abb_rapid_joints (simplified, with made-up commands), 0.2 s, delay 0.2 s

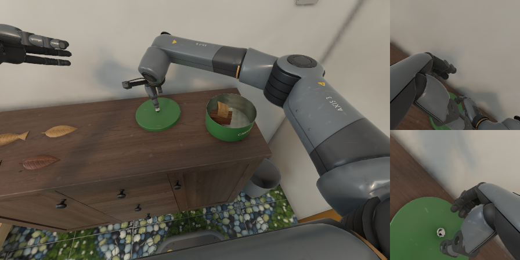R joints 84 31 -72 70 -119 64 -130, 647 72 92, -1 0 -100, 98 21 -1, 55, tips 17 11 123, 27 82 125, 6 83 125, -13 40 66. L joints 26 47 16 129 68 -89 104, 556 238 350, 30 -88 -36, -81 -44 39, 96, tips 17 13 122, 29 -106 124, 6 -107 125, -18 -107 121. Torso joints 570. Camera 125 -11 518, 61 -10 -78, -16 -99 0
T_ROB_R: MoveAbsJ [83.7,30.6,-72.0,70.2,-119.1,63.7,-129.5], v10, fine, tool0;
T_ROB_R: g_MoveTo 55.1;
T_ROB_R: Set_thumb [16.9,11.0,123.5];
T_ROB_R: Set_index [26.8,82.3,125.0];
T_ROB_R: Set_middle [5.6,83.0,125.0];
T_ROB_R: Set_ring [-13.1,40.2,66.5];
T_ROB_L: MoveAbsJ [25.8,47.1,16.2,128.7,68.4,-88.9,103.9], v10, fine, tool0;
T_ROB_L: g_MoveTo 96.0;
T_ROB_L: Set_thumb [16.8,12.6,122.0];
T_ROB_L: Set_index [29.1,-105.9,123.5];
T_ROB_L: Set_middle [5.6,-106.9,124.6];
T_ROB_L: Set_ring [-18.0,-107.0,121.0];
Set_torso [569.7];

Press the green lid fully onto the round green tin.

T_ROB_R: MoveAbsJ [83.4,30.8,-72.1,70.6,-119.5,63.0,-129.1], v20, fine, tool0;
T_ROB_R: g_MoveTo 50.3;
T_ROB_R: Set_thumb [16.9,15.0,123.5];
T_ROB_R: Set_index [26.8,79.3,125.0];
T_ROB_R: Set_middle [5.6,79.0,125.0];
T_ROB_R: Set_ring [-13.3,39.9,66.3];
